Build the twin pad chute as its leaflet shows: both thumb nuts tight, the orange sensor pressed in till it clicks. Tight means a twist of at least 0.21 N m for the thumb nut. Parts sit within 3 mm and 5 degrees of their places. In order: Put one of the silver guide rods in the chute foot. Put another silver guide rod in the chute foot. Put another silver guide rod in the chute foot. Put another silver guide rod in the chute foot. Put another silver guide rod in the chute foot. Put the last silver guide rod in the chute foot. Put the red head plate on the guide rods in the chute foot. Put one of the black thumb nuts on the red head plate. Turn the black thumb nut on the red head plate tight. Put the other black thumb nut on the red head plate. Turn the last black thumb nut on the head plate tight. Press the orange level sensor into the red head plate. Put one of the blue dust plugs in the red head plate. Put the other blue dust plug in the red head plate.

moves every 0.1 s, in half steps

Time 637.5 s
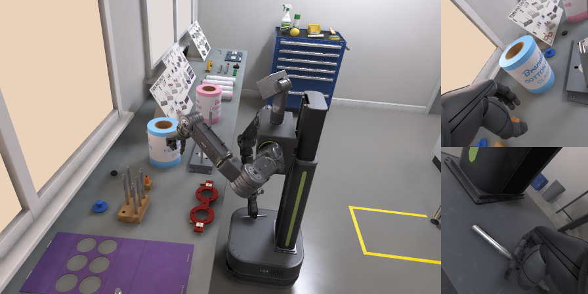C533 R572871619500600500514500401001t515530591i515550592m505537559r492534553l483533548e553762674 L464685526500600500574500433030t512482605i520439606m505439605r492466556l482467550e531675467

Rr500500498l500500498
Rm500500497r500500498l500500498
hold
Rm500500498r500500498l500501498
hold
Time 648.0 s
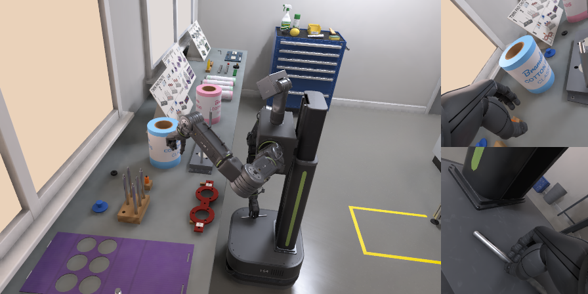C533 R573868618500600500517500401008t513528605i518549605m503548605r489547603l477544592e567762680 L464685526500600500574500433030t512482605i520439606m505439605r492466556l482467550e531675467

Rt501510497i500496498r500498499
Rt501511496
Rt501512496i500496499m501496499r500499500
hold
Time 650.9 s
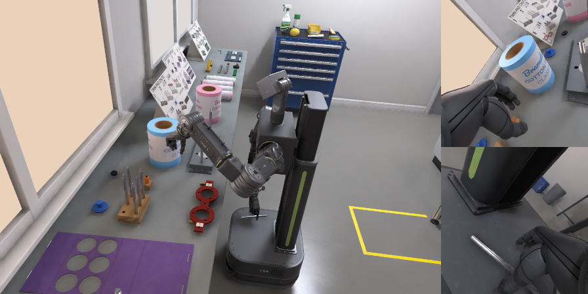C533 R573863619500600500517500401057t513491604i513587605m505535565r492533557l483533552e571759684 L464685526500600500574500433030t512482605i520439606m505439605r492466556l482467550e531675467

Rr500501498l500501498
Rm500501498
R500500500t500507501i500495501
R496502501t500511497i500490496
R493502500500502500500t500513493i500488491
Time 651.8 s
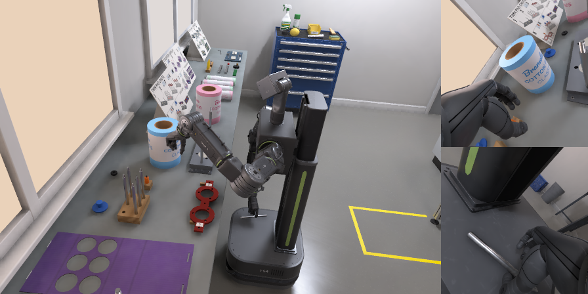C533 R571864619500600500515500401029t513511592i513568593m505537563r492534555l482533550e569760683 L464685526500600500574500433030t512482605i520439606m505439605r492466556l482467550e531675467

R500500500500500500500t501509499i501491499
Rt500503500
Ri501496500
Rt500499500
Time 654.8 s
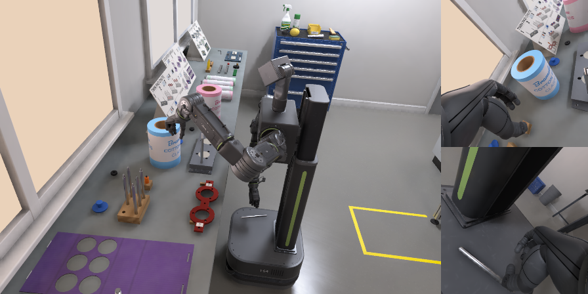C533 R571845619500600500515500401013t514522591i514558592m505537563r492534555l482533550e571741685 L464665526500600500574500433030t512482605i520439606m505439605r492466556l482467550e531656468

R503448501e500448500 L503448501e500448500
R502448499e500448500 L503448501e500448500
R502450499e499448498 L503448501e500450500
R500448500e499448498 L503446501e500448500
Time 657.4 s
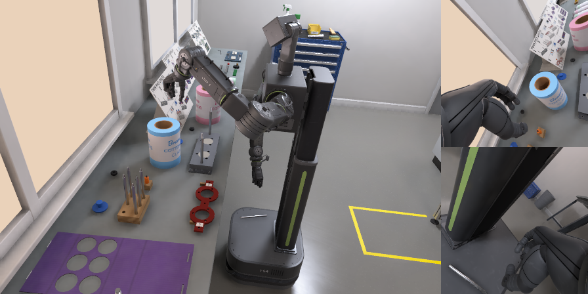C533 R571804619500600500515500401013t514522591i514558592m505537563r492534555l482533550e569700683 L464625526500600500574500433032t512484605i520436606m505442603r492466556l482467550e531615467

Lt500524499i496476498m500522467
Lt501521497i495482496m500513467
Lm500504480
Lm501501491
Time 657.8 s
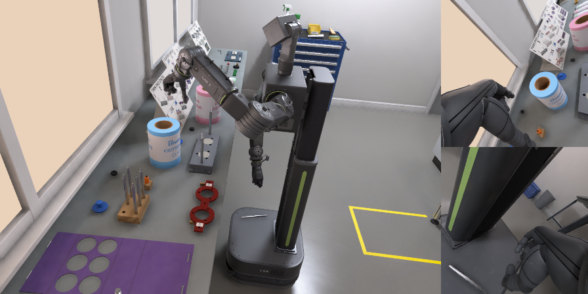C533 R571804619500600500515500401013t514522591i514558592m505537563r492534555l482533550e569700683 L464625526500600500574500433057t513509604i514415605m505463567r492466556l482467550e531615467

Lm501500496
hold
Lm500500498
hold
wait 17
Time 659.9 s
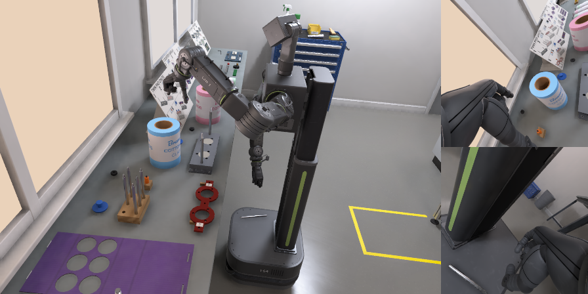C533 R571804619500600500515500401013t514522591i514558592m505537563r492534555l482533550e569700683 L464625526500600500574500433060t513511603i513413605m505463562r492466556l482467550e531615467

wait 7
R504490499499500503500 L506504506501504502500t499496501i499502500
R504478499499500506500 L513510513501508502500t500490499i499507499
R508464502498500508500 L522524526504516502500t500486495i500512492
R511454502498500511500 L533536538507522503500t500484488i500510490
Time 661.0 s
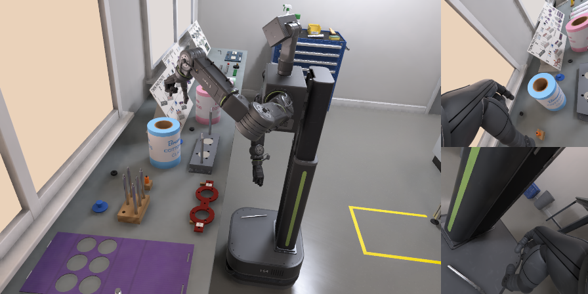C533 R572801618498600499515500401013t514522591i514558592m505537563r492534555l482533550e573698685 L465627528499600501571501430046t513502602i513422604m505463562r492466556l482467550e532616467

R512448504499500513500 L544554555509534503500t500488488i500510487
R511446502500500514500 L554568567512542507500t500489492i500509492
R508454502499500513500 L564582582514552507500t501489497i501510496
R508464502499500510500 L571592592517558508500i501509499
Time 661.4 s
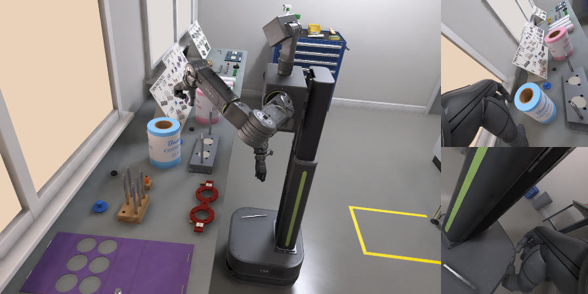C533 R573792619491600499515500401013t514522591i514558592m505537563r492534555l482533550e584694690 L473638539496600507553508416025t513486591i513435592m505463562r492466556l482467550e533622465

R506478501 L578602600519562507500i501505500
L584608605522562507500i501505500
L590614604525560505500t500500499e480526506
R503500501498500501500 L592616600528556506500e472526512
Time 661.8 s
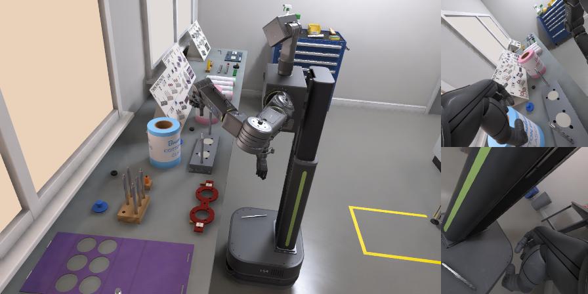C533 R574790619488599499515501401013t514522591i514558592m505537563r492534555l482533550e587692691 L487656556497598519520520404016t514481591i514442592m505463562r492466556l482467550e531627464

L591614591528550503500t501498500i500501500
L591612579529542500500t500497499i500504498r500500499
R500500500 L595620567526536500500t501499500i499500500r500501500
L600630554523530499500t500498499i500502499r500501500
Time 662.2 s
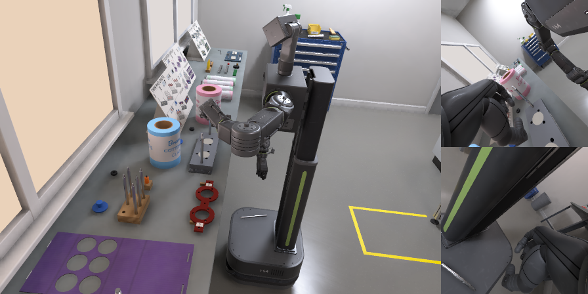C533 R574790619488599498515500401013t514522591i514558592m505537563r492534555l482533550e587692691 L502676571503594534494535406013t514479590i515444591m505463562r492466555l482467550e525633467

L602634538519522500500t500499501i500498501r500500501e472560516
L600632520514514500500e485560510
L595626507509508499500e493558507
L592622497504506499500e498562508
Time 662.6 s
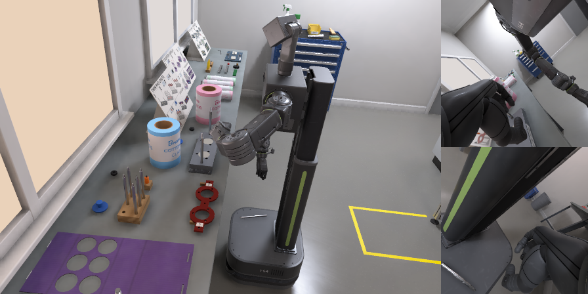C533 R574790619488599498515500401013t514522591i514558592m505537563r492534555l482533550e587692691 L519699576508590543484543411013t514478591i515443591m505463562r492466556l482467550e522644469

L588618492503504501500e501562509
L585616491503504501500
L585616491
L584616493
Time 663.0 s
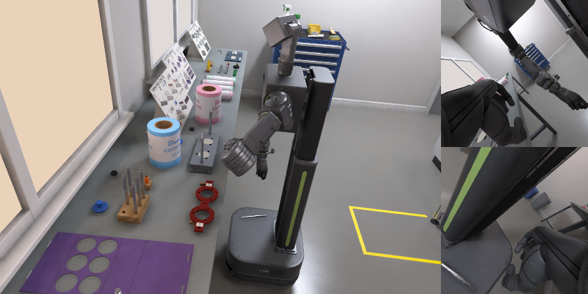C533 R574790619488599498515500401013t514522591i514558592m505537563r492534555l482533550e587692691 L533719575509589544482545413013t514478591i515442592m505463562r492466556l482467550e523656471

L584618493500502500500
L583622495
L583632505493496500500
L580640519487490499500e501592559
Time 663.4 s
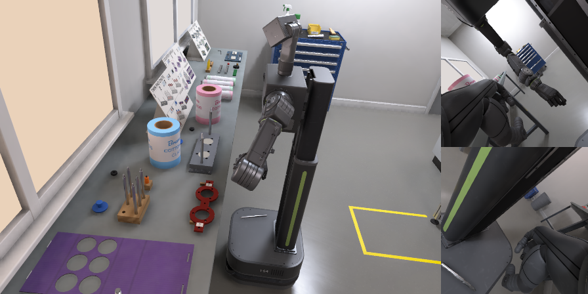C533 R574790619488599498515500401013t514522591i514558592m505537563r492534555l482533550e587692691 L547740575509589544482545412013t514478591i515442592m505463562r492466556l482467550e532673473

L566640538478484500500e447586597
L552634550471480500500e431584625
L534626555463476503500e431578642
L524616558459474503500e453574643
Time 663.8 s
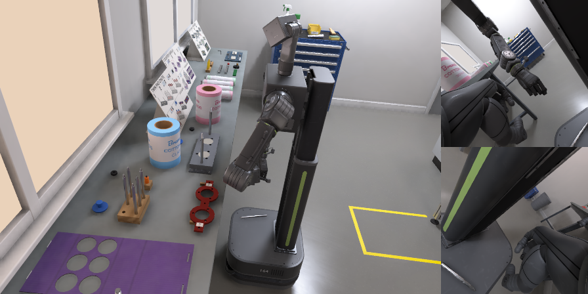C533 R574790619488599498515500401013t514522591i514558592m505537563r492534555l482533550e587692691 L557764583506595532493532406013t514478591i515442592m505463562r492466556l482467550e524689491

L517606563459474503500e477570640
L516600564461474502500
L514586558465476502500
L513572549471480503500
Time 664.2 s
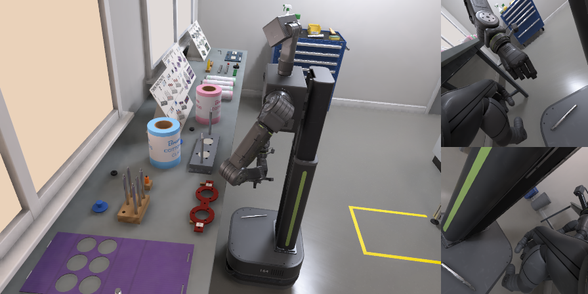C533 R574790619488599498515500401013t514522591i514558592m505537563r492534555l482533550e587692691 L559782592501599510508510401013t514478591i515442592m505463562r492466556l482467550e523700514

L510550537479484502500
L507534524487490502500
L503516512
hold
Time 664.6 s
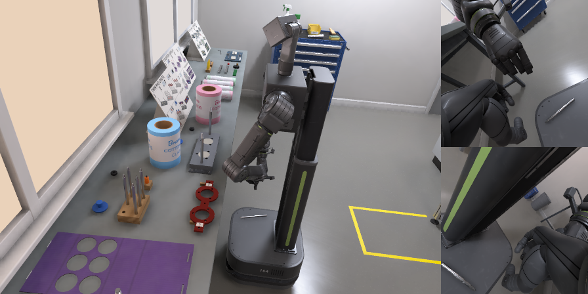C533 R574790619488599498515500401013t514522591i514558592m505537563r492534555l482533550e587692691 L561789597500600500515500401013t514478591i515442592m505463562r492466556l482467550e526704524

hold
L500500500
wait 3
L499496503504498499500
L500492507511496498500
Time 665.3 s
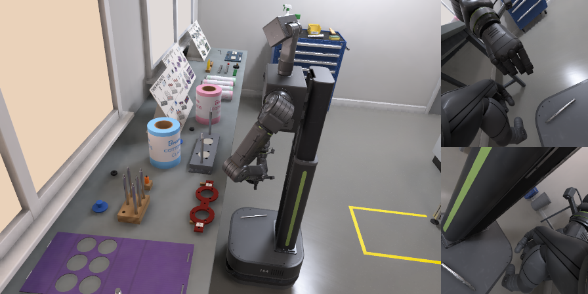C533 R574790619488599498515500401013t514522591i514558592m505537563r492534555l482533550e587692691 L560789598500600501516501401013t514478591i515442592m505463562r492466556l482467550e526704524

L496484512518492495500
L495478515527492494500
L492472513535492491500
L492468506538492492500
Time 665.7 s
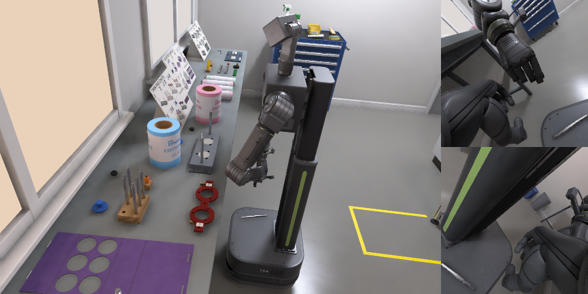C533 R574790619488599498515500401013t514522591i514558592m505537563r492534555l482533550e587692691 L559785601504598517521516403013t514478591i515442592m505463562r492466556l482467550e529705518

L491468494538496492500
L492472477536500493500
L495480456529506493500e553490417
L500492431518512495500e557482412
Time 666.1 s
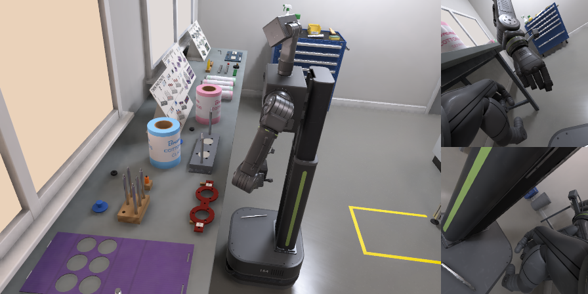C533 R574790619488599498515500401013t514522591i514558592m505537563r492534555l482533550e587692691 L558781598509593536521533408013t514478591i515442592m505463562r492466556l482467550e535704506

L503506407505518497500e557476412
L504522382490520499500e555468413
L501536360475522502500e551462418
L496546342463520505500
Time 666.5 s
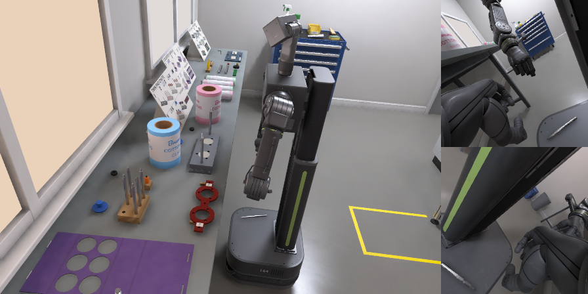C533 R574790619488599498515500401013t514522591i514558592m505537563r492534555l482533550e587692691 L558784577513595528510527404013t514478591i515442592m505463562r492466556l482467550e545699491

L487550331453518509500e540454430
L479548327449514510500e535454436
L472540331447510514500e530456444
L467530342449506514500
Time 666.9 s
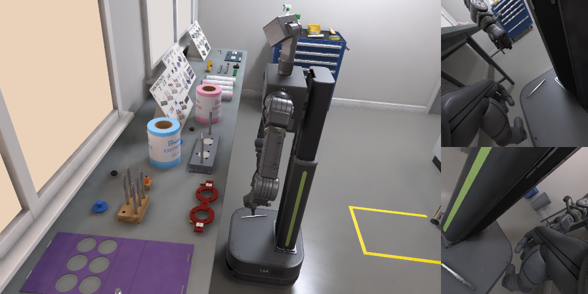C533 R574790619488599498515500401013t514522591i514558592m505537563r492534555l482533550e587692691 L555792547508600499501499400013t514478591i515442592m505463562r492466556l482467550e551692480

L467520363455504515500
L472514392463502513500e518472473
L478508423475502509500
L486504457486502507500
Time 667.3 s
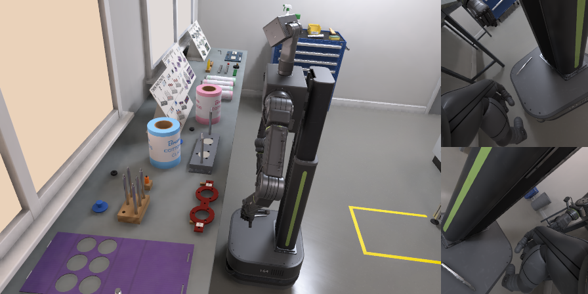C533 R574790619488599498515500401013t514522591i514558592m505537563r492534555l482533550e587692691 L550795529501598479501479402013t514478591i515442592m505463562r492466556l482467550e554686474

hold
hold
L500498500
hold
hold
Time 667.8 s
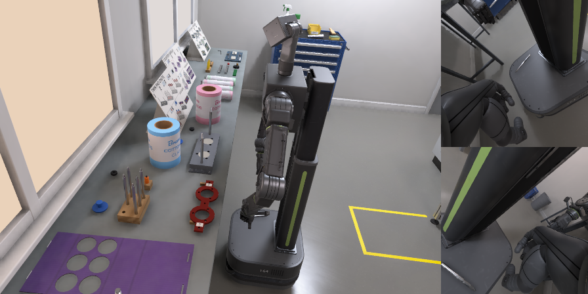C533 R574790619488599498515500401013t514522591i514558592m505537563r492534555l482533550e587692691 L549795527499597477501477403013t514478591i515442592m505463562r492466556l482467550e554685474

hold
hold
L500500500
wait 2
R500502500 L500502500
R500508500e500508500 L500508500e498508501
R500516500e500518500 L500518500e498518501
R500528500e501530502 L500528500e497530499
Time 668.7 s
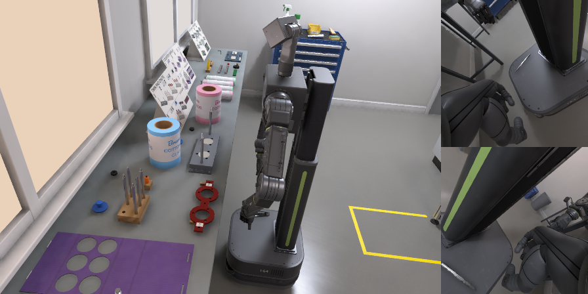C533 R574792619488599498515500401013t514522591i514558592m505537563r492534555l482533550e587694691 L549797527499597477501477403013t514478591i515442592m505463562r492466556l482467550e554687474

R500538500e501540502 L500538500e499540498
R500548500e500548500 L500548500e500550500
R500558500e496554498 L500558500e501556504
R500564500e494558494 L500564500e498560508
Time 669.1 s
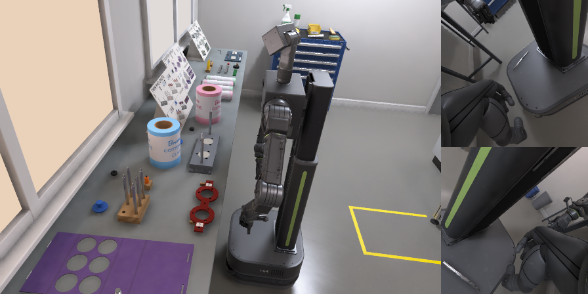C533 R574800619488599498515500401013t514522591i514558592m505537563r492534555l482533550e587701691 L549805527499597477501477403013t514478591i515442592m505463562r492466556l482467550e554695474

R501560502e495556496 L500560500e499558506
R501554502e499552498 L501554502e499554503
R502552499e500550500 L501550502e500552500
R502552499e500552500 L501552502e500552500
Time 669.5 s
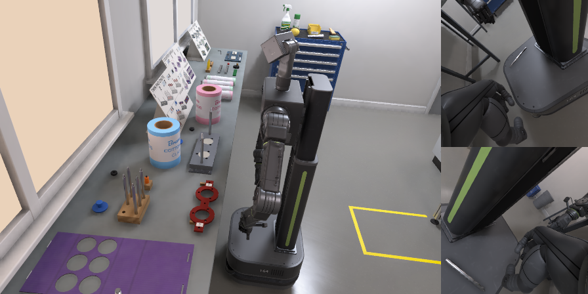C533 R574810619488599498515500401013t514522591i514558592m505537563r492534555l482533550e586711691 L549815528499597477501477403013t514478591i515442592m505463562r492466556l482467550e554704475

R500550500e501552502 L500550500e500552500
R500552500e501552502 L500552500e500552500
R500550500e501552502 L500550500e501550497
R500552500e500554500 L502552499e500554500
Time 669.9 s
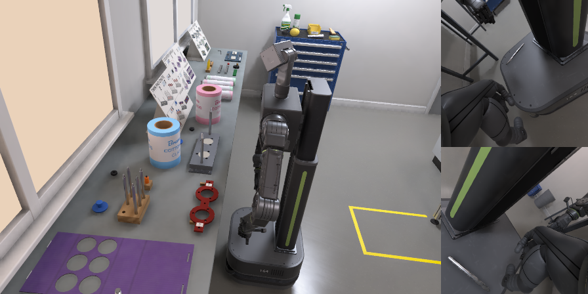C533 R574819619488599498515500401013t514522591i514558592m505537563r492534555l482533550e586720691 L549824528499597477501477403013t514478591i515442592m505463562r492466556l482467550e554713475

R500554500e500554500 L500554500e500554500
R501554502e500554500 L500552500e500554500
R500554500e500554500 L500554500e500554500
R500554500e500554500 L500554500e500554500
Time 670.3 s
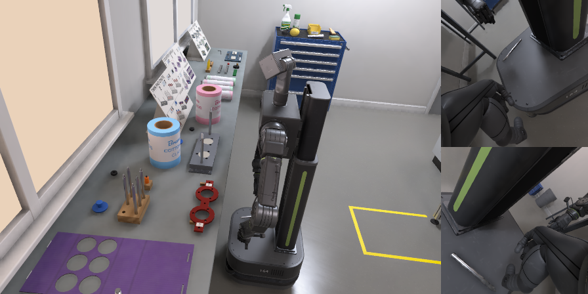C533 R574828619488599498515500401013t514522591i514558592m505537563r492534555l482533550e586729691 L549833527499597477501477403013t514478591i515442592m505463562r492466556l482467550e554722475

R500552500e500554500 L502552499e500554500
R500552500e500552500 L500552500e500554500
R500552500e500552500 L500552500e500552500
R500552500e500552500 L500554500e501554502
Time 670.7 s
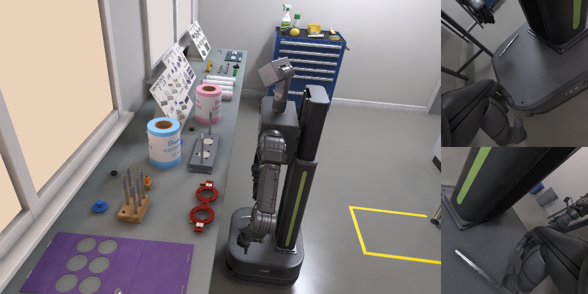C533 R574838619488599498515500401013t514522591i514558592m505537563r492534555l482533550e586738691 L549843527499597477501477403013t514478591i515442592m505463562r492466556l482467550e554732475

R500552500e500552500 L500552500e500552500
R501550502e501550502 L501550502e500550500
R501550502e501550502 L501548502e500550500
R502548499e501550502 L500548500e500550500
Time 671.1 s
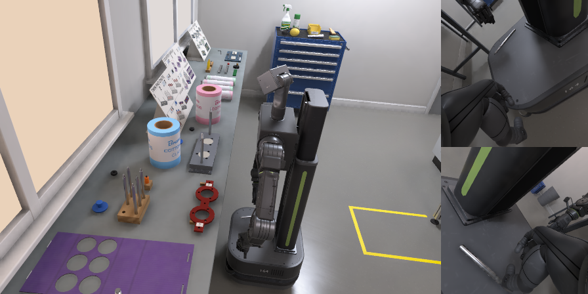C533 R574846619488599498515500401013t514522591i514558592m505537563r492534555l482533550e586747691 L549851528499597477501477403013t514478591i515442592m505463562r492466556l482467550e554740475

R502552499e500552500 L500550500e500552500
R500550500e500552500 L500550500e500552500
R500548500e501550502 L500548500e501550497
R500542500e505548504 L500542500e501546494
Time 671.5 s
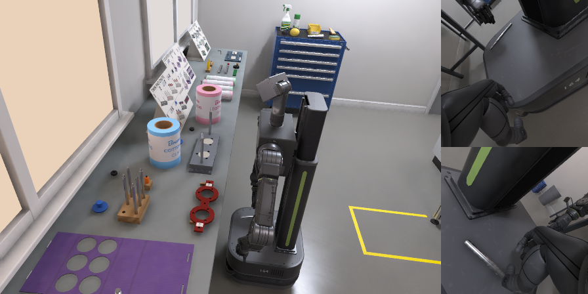C533 R574855619488599498515500401013t514522591i514558592m505537563r492534555l482533550e586756691 L549860528499597477501477403013t514478591i515442592m505463562r492466556l482467550e554749475

R500534500e506540506 L500534500e501538494
R500522500e505526504 L500522500e502526496
hold
R500504500
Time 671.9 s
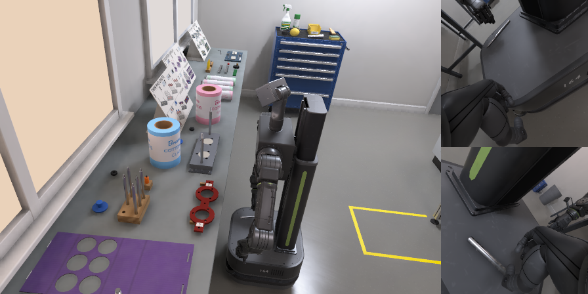C533 R574858619488599498515500401013t514522591i514558592m505537563r492534555l482533550e587761691 L549863527499597477501477403013t514478591i515442592m505463562r492466556l482467550e554754474

hold
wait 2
L501500509500498500500
L503500522502498499500
L505500544504496499500
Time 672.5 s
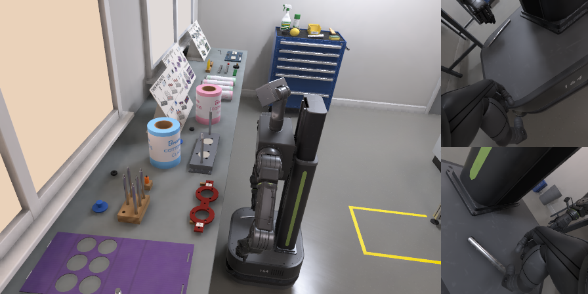C533 R574858619488599498515500401013t514522591i514558592m505537563r492534555l482533550e587761691 L549863529500597478501478403013t514478591i515442592m505463562r492466556l482467550e554755474

L506500568506496501500
L510498594508494502500
L510496613510494501500
L511496625512494499500
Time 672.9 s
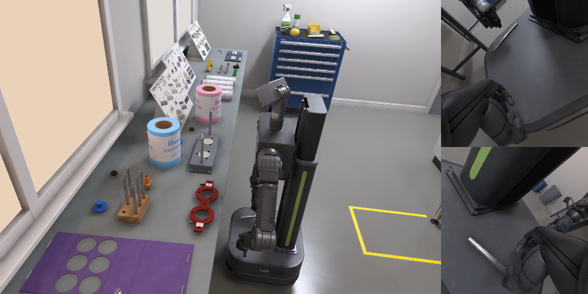C533 R574858619488599498515500401013t514522591i514558592m505537563r492534555l482533550e587761691 L550863543500598482504482402013t514478591i515442592m505463562r492466556l482467550e558761479

L511496629513492501500
L512496631513492501500
L512496631513492501500
L511496632513492501500
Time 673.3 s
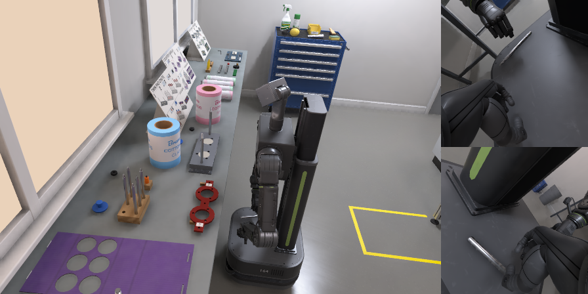C533 R574858619488599498515500401013t514522591i514558592m505537563r492534555l482533550e587761691 L553863566501599489509489401013t514478591i515442592m505463562r492466556l482467550e563770491

L511496632513492501500
L510498635513492501500
L509498638511492502500
L504500636510494501500
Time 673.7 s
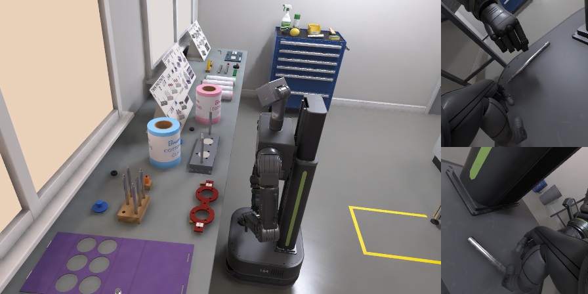C533 R574858619488599498515500401013t514522591i514558592m505537563r492534555l482533550e587761691 L554863589501600496513496401013t514478591i515442592m505463562r492466556l482467550e568778506

L498502631508496502500
L492506615
L490506598
L491504570
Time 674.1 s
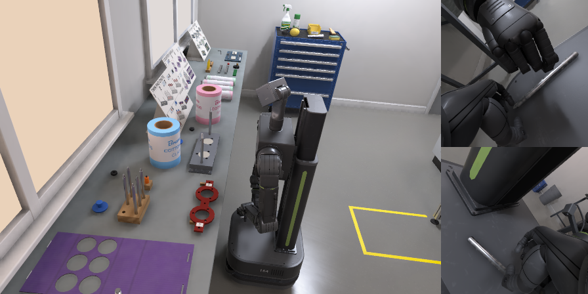C533 R574858619488599498515500401013t514522591i514558592m505537563r492534555l482533550e587761691 L554864610500600499515499401013t514478591i515442592m505463562r492466556l482467550e569783524

L495502547
L497502524
hold
hold
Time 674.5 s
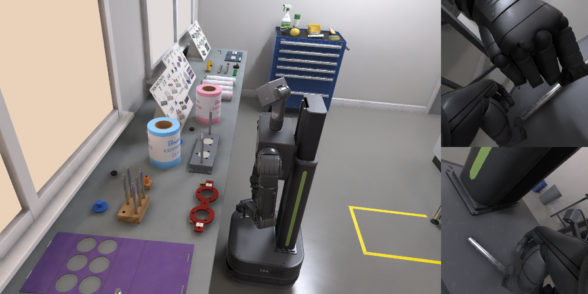C533 R574858619488599498515500401013t514522591i514558592m505537563r492534555l482533550e587761691 L553864616500600499515499401013t514478591i515442592m505463562r492466556l482467550e568783530

hold
hold
L502508499
L503516498
L503524498
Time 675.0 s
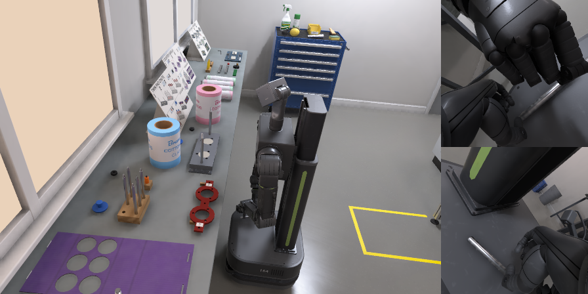C533 R574858619488599498515500401013t514522591i514558592m505537563r492534555l482533550e587761691 L553866616500600500515500401013t514478591i515442592m505463562r492466556l482467550e568783531

L502528496
L501528497
L502522499
L502514499
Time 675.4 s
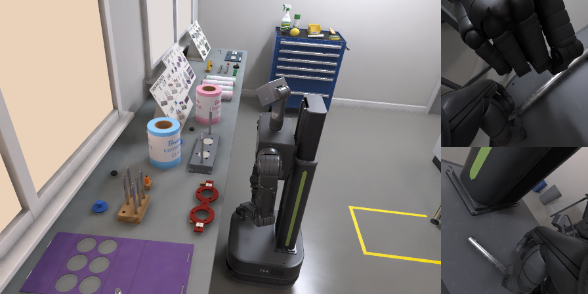C533 R574858619488599498515500401013t514522591i514558592m505537563r492534555l482533550e587761691 L554870616500600500515500401013t514478591i515442592m505463562r492466556l482467550e567783533

hold
hold
L500500500t500497499i500503500
Lt500495499i500505500
hold
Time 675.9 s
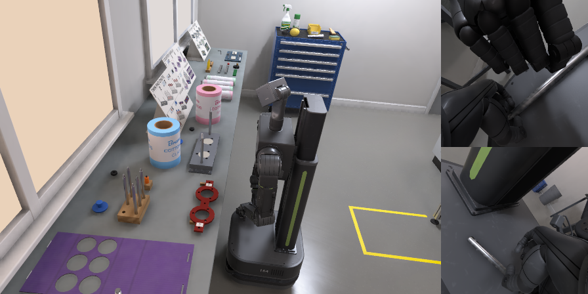C533 R574858619488599498515500401013t514522591i514558592m505537563r492534555l482533550e587761691 L554871616500600500515500401009t514476590i515445592m505463562r492466556l482467550e567783534

Li500505500
Li501505500
Li501505500
Lt501498501i501505500
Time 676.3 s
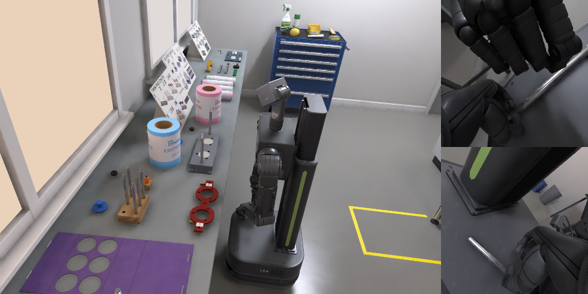C533 R574858619488599498515500401013t514522591i514558592m505537563r492534555l482533550e587761691 L554871616500600500515500401004t514473590i515450592m505463562r492466556l482467550e567783534

Li499500500
Lt500497500i499499500
Lt500500499i500502499r500500499
Lt500497498i501505498m500500498r500500498l501500498
